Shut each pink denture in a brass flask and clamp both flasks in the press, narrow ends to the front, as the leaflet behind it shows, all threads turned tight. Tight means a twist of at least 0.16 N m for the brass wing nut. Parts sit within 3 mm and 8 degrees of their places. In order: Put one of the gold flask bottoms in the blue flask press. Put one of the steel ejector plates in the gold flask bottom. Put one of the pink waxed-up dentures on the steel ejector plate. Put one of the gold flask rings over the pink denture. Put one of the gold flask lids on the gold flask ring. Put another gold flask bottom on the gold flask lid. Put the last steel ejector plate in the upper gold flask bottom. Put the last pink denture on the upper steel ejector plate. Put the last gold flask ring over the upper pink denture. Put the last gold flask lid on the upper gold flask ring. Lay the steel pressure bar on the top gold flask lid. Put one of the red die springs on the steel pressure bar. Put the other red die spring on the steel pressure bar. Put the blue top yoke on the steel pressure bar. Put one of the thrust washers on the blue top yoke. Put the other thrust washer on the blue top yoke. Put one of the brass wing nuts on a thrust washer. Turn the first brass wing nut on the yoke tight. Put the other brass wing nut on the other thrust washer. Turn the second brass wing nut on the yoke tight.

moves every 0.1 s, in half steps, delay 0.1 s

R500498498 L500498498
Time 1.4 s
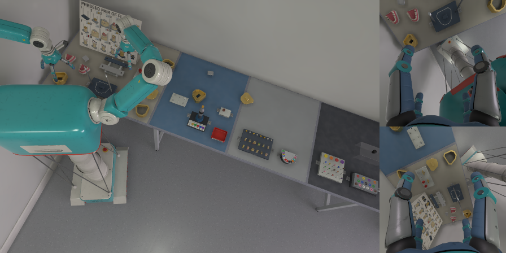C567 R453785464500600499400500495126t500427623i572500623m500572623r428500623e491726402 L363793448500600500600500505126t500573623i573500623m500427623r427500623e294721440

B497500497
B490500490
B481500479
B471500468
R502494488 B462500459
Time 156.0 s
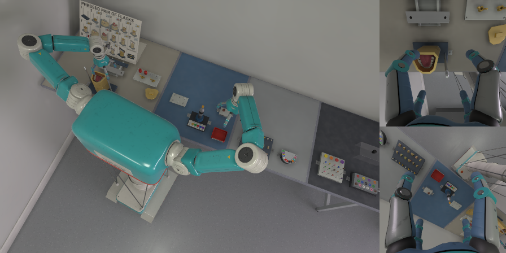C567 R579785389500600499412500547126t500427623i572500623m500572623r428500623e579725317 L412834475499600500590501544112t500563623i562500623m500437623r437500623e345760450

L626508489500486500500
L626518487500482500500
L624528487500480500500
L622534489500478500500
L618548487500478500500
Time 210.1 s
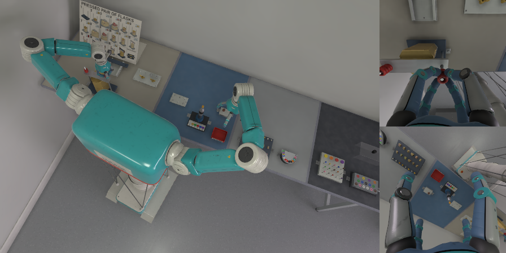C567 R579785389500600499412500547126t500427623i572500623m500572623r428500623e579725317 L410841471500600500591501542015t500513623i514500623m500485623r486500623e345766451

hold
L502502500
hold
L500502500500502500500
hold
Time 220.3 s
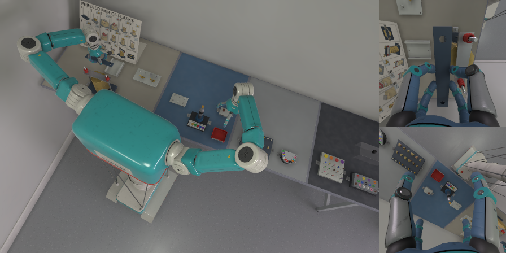C567 R579785389500600499412500547126t500427623i572500623m500572623r428500623e579725317 L399834490499600499543500410033t500523622i523500622m500476622r477500622e343763449

L476502444
L478504448
L484504460
L490504476
L494504488
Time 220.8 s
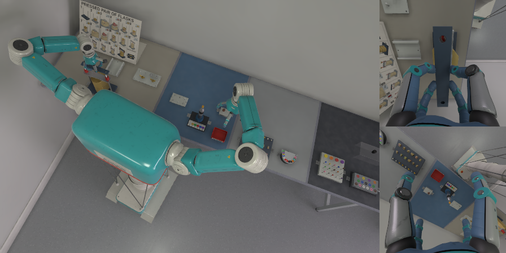C567 R579785389500600499412500547126t500427623i572500623m500572623r428500623e579725317 L394836477499600499543500410033t500523622i523500622m500476622r477500622e338757441

L498504494
L500504496
L500506498t500481490i472501484m501526486r526501486
L500506498
L500504500
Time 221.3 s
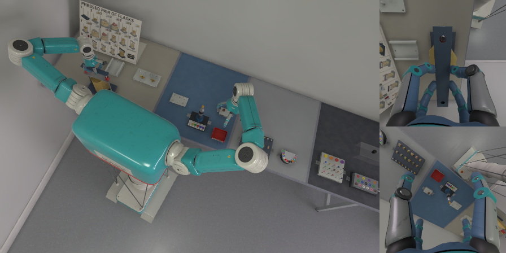C567 R579785389500600499412500547126t500427623i572500623m500572623r428500623e579725317 L393838476499600499543500410033t500523622i523500622m500476622r477500622e338757440

L500506500
L498506498
Li472501484m501526486r526501486
Li472501484m501526486r526501486
L500496500i472501484m501526486r526501486
Li472501484m501526486r526501486
Li472501484m501526486r526501486
Li472501484m501526486r526501486
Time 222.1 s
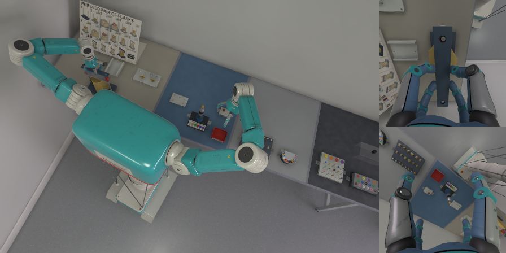C567 R579785389500600499412500547126t500427623i572500623m500572623r428500623e579725317 L393840476499600499543499410033t500523622i523500622m500476622r477500622e338758441

L500500498i472501484m501526486r526501486
L500510498i472501484m501526486r526501486
L500516498i472501484m501526486r526502486
L500512500502502500500i472502484m501526486r526502486
L500508498i472502484m501526486r526502486
L500506498500500500500i472502484m501526486r526502486
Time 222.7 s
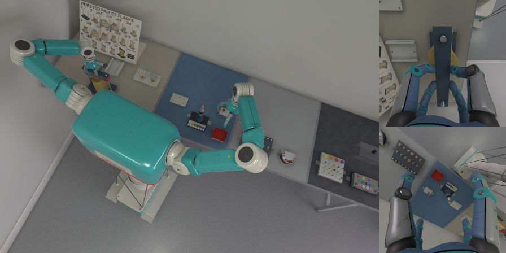C567 R579785389500600499412500547126t500427623i572500623m500572623r428500623e579725317 L393843476499600500542500409033t500523622i523500622m500476622r477500622e338760442

L500504498i472502484m501526486r526502486
Li472502484m501526486r526502486
Li472502484m501526486r526502486
Li472502484m501526486r526502486
Li472502484m501526486r526502486
L498498500t500490496i485501494m501514495r514501495
Lt500499500i499500500m500501500r501500500
Lt500501500i501500500m500499500r499500500
Lt500502500i502500500m500498500r498500500
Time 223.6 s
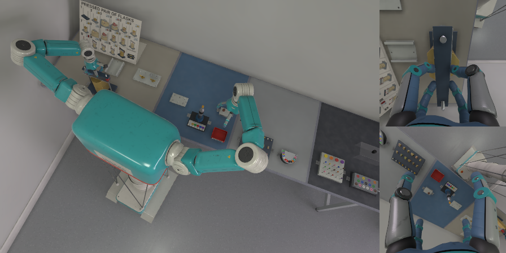C567 R579785389500600499412500547126t500427623i572500623m500572623r428500623e579725317 L393845476499600500542500409037t500525623i526500623m500474622r475500622e339760442

Lt500503499i503500499m500497499r497500499
Lt500503500
Li502500500m500498500r497500500
Lr498500500
L500492498t500501501i502500501m500499501r498500501
L500482498t500502501i502500501m500498501r498500501
L504460502t500503501i502500501m500498501r498500501
L512436504t500502500i502500500
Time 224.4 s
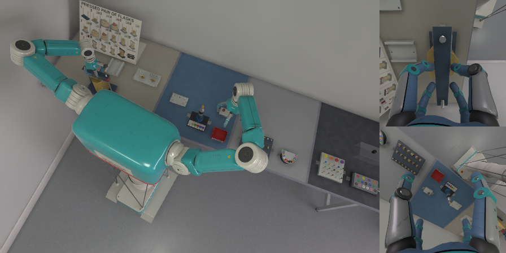C567 R579785389500600499412500547126t500427623i572500623m500572623r428500623e579725317 L393843476499600500542500409045t500529623i530500623m500471622r470500622e338760442

L532436510500498500500r499500500
L558452520500496500500t500501500m500499500r499500500
L582484533500492500500e545542570
L600518539500486500500m500499500
L606544539500482500500
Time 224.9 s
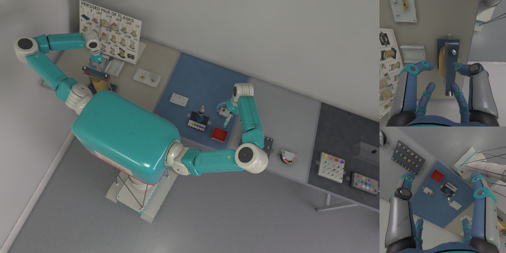C567 R579785389500600499412500547126t500427623i572500623m500572623r428500623e579725317 L405832481500600500546500411049t500531623i531500623m500469623r469500623e343762449

L606560537500476500500
L602566535500472500500
L600566535500470500500
L600566535500470500500
L600568537502472500500
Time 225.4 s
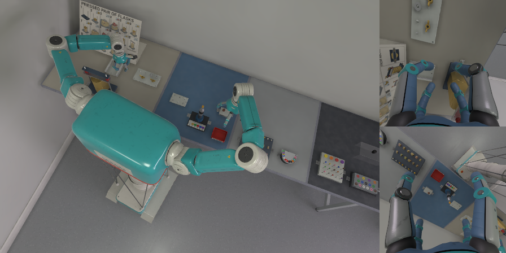C567 R579785389500600499412500547126t500427623i572500623m500572623r428500623e579725317 L433848492499600499565500424050t500532623i531500623m500469623r469500623e367782468

L600568537502474500500
L600566535502478500500
L596564533502484500500
L586556529502488498500
L566544523502492498500
